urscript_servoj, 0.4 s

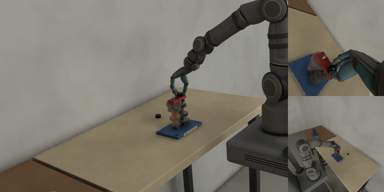R joints 23 -6 26 127 24 23 -29, 448 61 152, -1 1 -100, 97 24 0, 16, tips 12 24 104, 21 53 105, 4 53 105. Torso joints 541. Base. Camera -443 1202 624, 66 -69 -31, -74 -66 -11
servoj([0.4018, -0.1054, 0.4570, 2.2243, 0.4109, 0.4076, -0.5010])
rq_move(205)
set_thumb([0.012, 0.024, 0.104])
set_index([0.021, 0.053, 0.105])
set_middle([0.004, 0.053, 0.105])
set_torso([0.541])
set_base([0.000, 0.000, 0.0000])

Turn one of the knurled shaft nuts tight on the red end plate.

servoj([1.1172, -0.2576, 1.3350, 2.1692, -0.3023, 0.5548, 0.9573])
rq_move(251)
set_thumb([0.017, 0.053, 0.091])
set_index([0.017, 0.036, 0.099])
set_middle([0.004, 0.039, 0.098])
